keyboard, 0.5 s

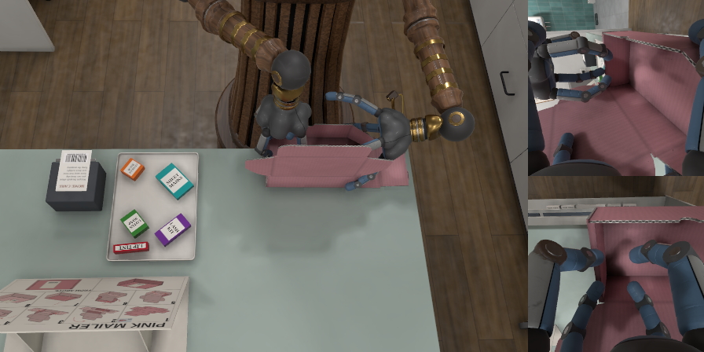R 80 1105 573, -2 100 -9, 71 -5 -70, 54, tips 0 -36 177, 38 0 178, 0 38 178, -39 0 179. L 230 1084 571, -93 37 2, 28 66 70, 195, tips 0 120 173, 117 0 174, 0 -119 173, -127 -2 167. Base. Camera 2040, 3 92 40, 100 -4 0

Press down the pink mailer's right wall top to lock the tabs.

R> d12 r21 s2 i1 e2 l4 x17 thumb 0 13 0 index -12 0 1 middle 0 -12 0 ring 13 0 0 L> s1
